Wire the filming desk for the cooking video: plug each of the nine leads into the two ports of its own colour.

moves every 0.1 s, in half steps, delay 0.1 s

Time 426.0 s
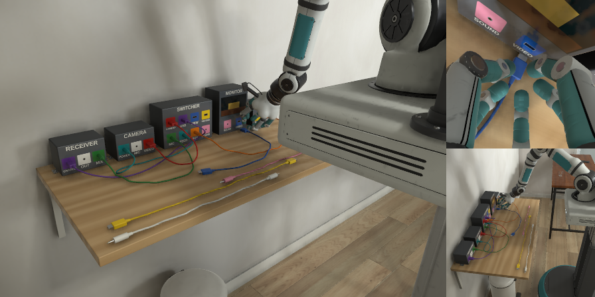C522 R525589545455571554587522543027t500477646i521495647m514517647r489517647l478494647e563454464

R494520508500494500500
R495518507
R499514501i499499500m499500500l501500500
R501510499t500501500
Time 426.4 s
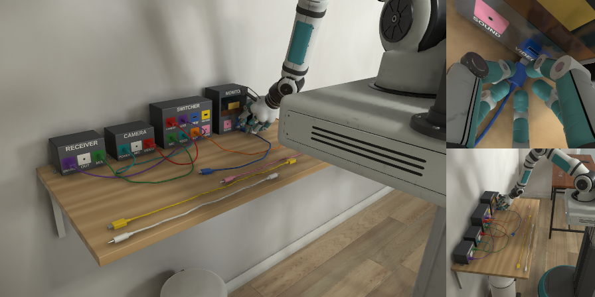C522 R523593547453571552586522547026t500478646i521494647m513517647r488517647l479494647e563459466

R501506499i497500500m498499500r501498500l501500500
R501508499t500504501i494502500m497496500r502496501l503501501
R502510496t500504501r502497501l503502501
R502508496t500505500i494502499m497495499r501496500l502502501
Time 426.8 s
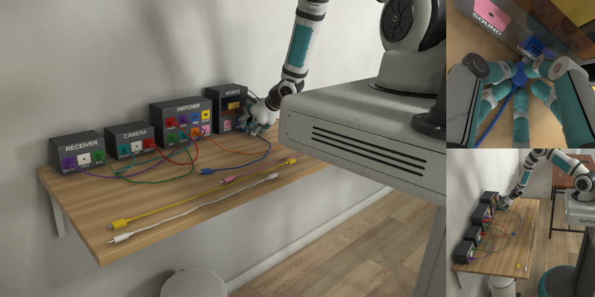C522 R523594547453571552586522547022t500480647i518494647m512516647r491514646l484493645e563460467

R502506496t500506499i494502499m497495499r501496500l502503501
R502506496t500506500i494502500m497496500r497500501l502503501
R503508495t500505500m497496500l502503501
Rt500506500i495502500m496496500l503503501
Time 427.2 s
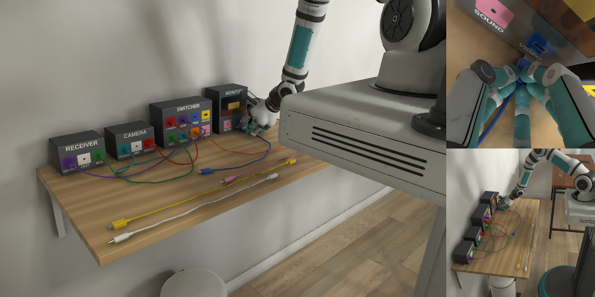C522 R523595546453571553586522547012t500486647i511496647m509511647r495511646l489494646e563461467

R504508496t500501499i492502501m498498499l503504500
Rl499502500
R503510497i491503498m499499498
Rt500503498i493503497m497498498r497500501l500503499
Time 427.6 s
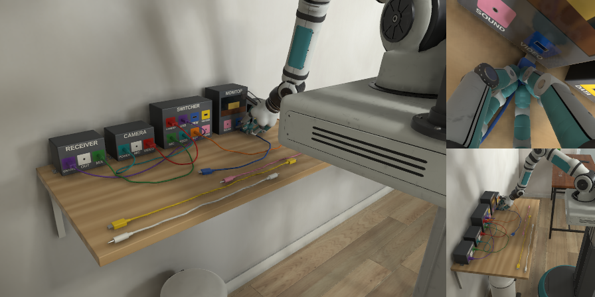C522 R524595546453571553586522547011t500486648i508497650m509511648r495511645l491494647e563461467

Rt500509496i488504493m492491495r501494498l508506496
Rm492491495
Ri489504493
Rr501495497
Rm493492494
R503508497
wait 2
R503506497
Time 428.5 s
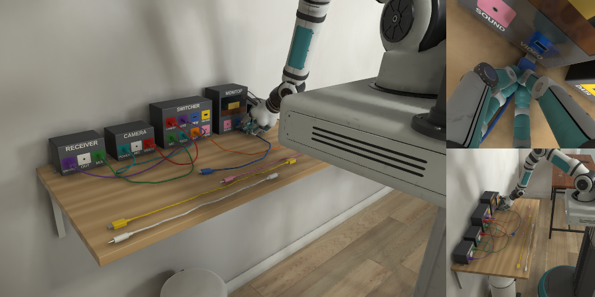C522 R524596546453571553585522547009t500487648i506498649m509510648r495510645l491494647e563461467

R503502497
R504500496
R504496496500500500500
R506492495
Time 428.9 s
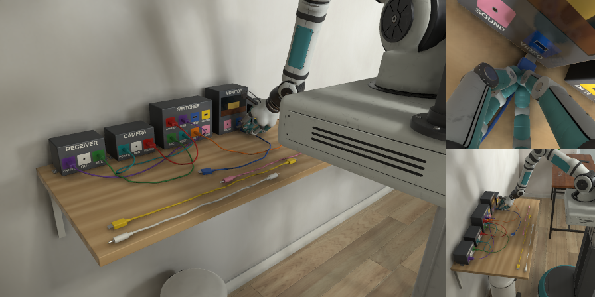C522 R524595546453571553586522547009t500487647i505498649m508510647r495510645l491495647e563460467

R505488493t500508496i489504494m493491494r502494497l509505494
R505482493t500509495i488504493m492490493r503492496l511505493
R505476493i487504493m492489493r504491495l512505493
R505470493t500510494i486504491m491488491r505490494l513505492
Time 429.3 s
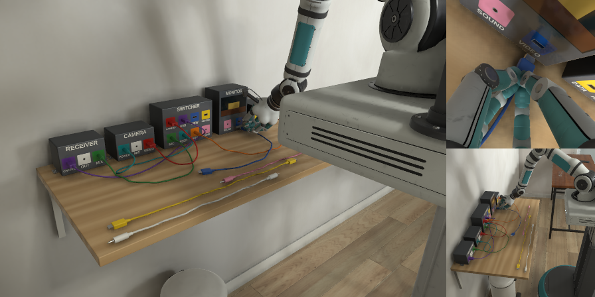C522 R525593545453571553586522547008t500488647i504499648m507510647r495511645l491496647e564458466

R505468493t500504500i497500500m499499499r497501501l500501500
R503478497t500505500i499500500
R502492496t500506499i499500500
Rt500509498
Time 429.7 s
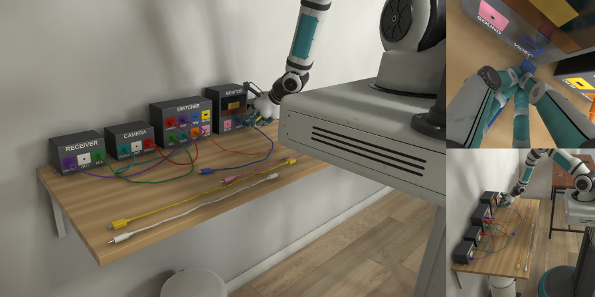C522 R525588544453571553586522547011t500489649i506499650m508512648r492513647l490497647e564454464

Rt500509498m499497499
Rt500510499
Rt500514494i487502493m493489493r505491495l511502494
Rt500522484i471507480m484476481r514479484l526507482
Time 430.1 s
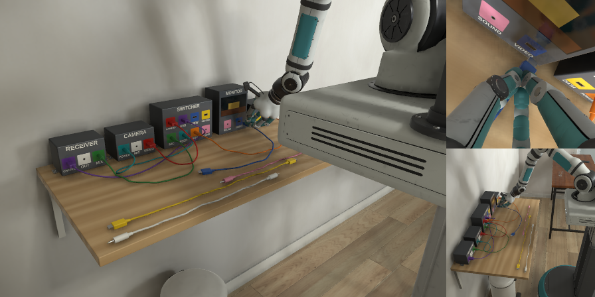C522 R525588544453571553586522547010t500491651i507501650m508513648r492513647l489498647e564453464

Rt500531473i458510464m478467467r521469470l536510467
Rt500532472i458510461m478466464r520468467l537511464
Rt500533474i458510463m477465465r520468468l538512465
Rt500532475
